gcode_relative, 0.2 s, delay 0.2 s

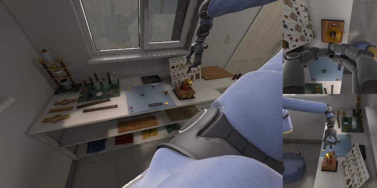R 410 -831 291, 0 1 -100, -86 51 0, 2, tips 0 -14 158, 15 10 160, -15 11 160. Base. Camera 116 -63 628, 57 -48 -66, -65 -76 0

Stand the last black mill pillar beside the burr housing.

G91 G1 X-13.2 Y-13.7 Z-25.8 A0.0 B0.0 C0.0 S0.0
